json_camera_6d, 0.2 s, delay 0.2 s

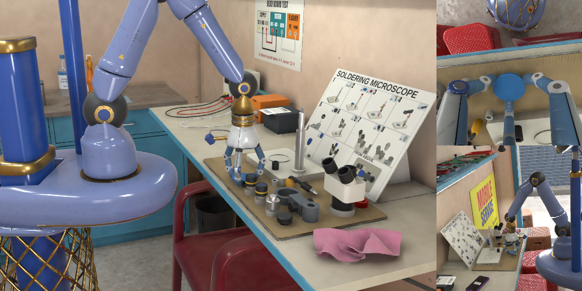R 66 85 1252, 1 95 32, 29 -31 91, 52, tips 0 -34 146, 30 17 146, -30 17 146. Base. Camera 507, -1 -95 -32
{"arm": {"position": [0.066, 0.085, 1.252], "rotation": [-0.958, -0.086, 0.275, 0.288, -0.310, 0.906], "gripper": 0.052, "thumb": [0.000, -0.034, 0.146], "index": [0.030, 0.017, 0.146], "middle": [-0.030, 0.017, 0.146]}, "base": [0.000, 0.000, 0.000]}

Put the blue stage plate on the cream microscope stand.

{"arm": {"position": [0.069, 0.057, 1.254], "rotation": [-0.955, -0.089, 0.283, 0.296, -0.309, 0.904], "gripper": 0.038, "thumb": [0.000, -0.025, 0.144], "index": [0.018, 0.011, 0.142], "middle": [-0.019, 0.011, 0.143]}, "base": [0.000, 0.000, 0.000]}
